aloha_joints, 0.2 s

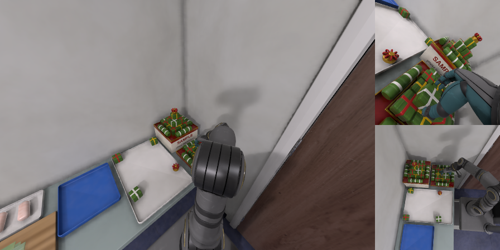R joints 42 1 -17 120 45 47 -87, 332 -266 92, 0 0 -100, 100 -1 0, 53, tips 12 6 105, 18 72 105, 3 72 105. Torso joints 432. Base. Camera 6 102 620, 62 -51 -59, -64 -77 0
[0.735, 0.024, -0.293, 2.097, 0.784, 0.813, -1.511, 0.66, 0.012, 0.006, 0.105, 0.018, 0.072, 0.105, 0.003, 0.072, 0.105, 0.432, 0.000, 0.000, 0.000]

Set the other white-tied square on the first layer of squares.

[0.689, -0.095, -0.234, 2.147, 0.656, 0.708, -1.200, 0.66, 0.012, 0.006, 0.105, 0.018, 0.073, 0.105, 0.003, 0.073, 0.105, 0.432, 0.000, 0.000, 0.000]
